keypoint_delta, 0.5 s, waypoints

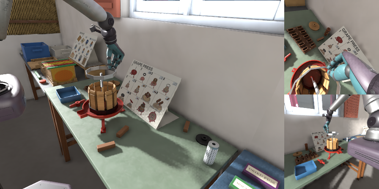R -153 283 856, -17 95 -27, 51 32 80, 0, tips 15 39 124, 23 53 125, 6 53 125, -10 43 56, -22 42 51. Base. Camera 569, 2 46 89, 100 -5 0

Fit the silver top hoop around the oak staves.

R499553500499499496503502503t504526488i498487494m499490495r500500500l501499500 B500500500
